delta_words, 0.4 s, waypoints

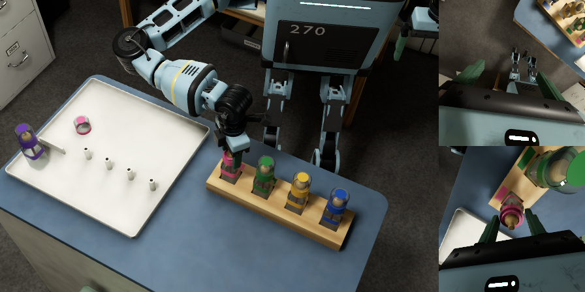R 37 1105 780, 0 100 0, 39 0 -92, 55. L 478 822 862, 0 100 0, -99 0 12, 110. Base. Camera 2019, 0 81 59, 100 0 0

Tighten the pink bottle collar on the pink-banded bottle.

R right 0 ccw 11 L right 0 B500500500
